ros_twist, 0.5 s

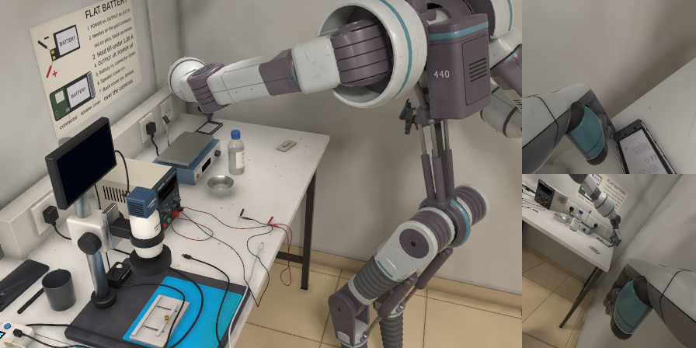R 255 -387 76, 23 13 -97, 84 47 26, 0, tips 29 54 100, 26 60 154, 8 54 93. L 909 25 18, 0 0 -100, -43 90 0, 0, tips 30 -55 100, 27 -55 152, 8 -55 93. Base. Camera -591 1029 872, 64 -55 -53, -65 -76 0

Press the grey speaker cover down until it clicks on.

right_twist: {linear: {x: 0.000, y: 0.000, z: 0.000}, angular: {x: 0.00, y: 0.00, z: 0.00}}
right_gripper: {position: 0.000}
right_thumb: {thumb_x: 0.000, thumb_y: 0.000, thumb_z: 0.000}
right_index: {index_x: 0.000, index_y: 0.000, index_z: 0.000}
right_middle: {middle_x: 0.000, middle_y: 0.000, middle_z: 0.000}
left_twist: {linear: {x: -0.045, y: 0.006, z: 0.022}, angular: {x: 0.00, y: 0.00, z: 0.00}}
left_gripper: {position: 0.000}
left_thumb: {thumb_x: 0.000, thumb_y: 0.000, thumb_z: 0.000}
left_index: {index_x: -0.001, index_y: -0.010, index_z: 0.004}
left_middle: {middle_x: 0.000, middle_y: 0.000, middle_z: 0.000}
cmd_vel: {linear: {x: 0.000, y: 0.000}, angular: {z: 0.000}}
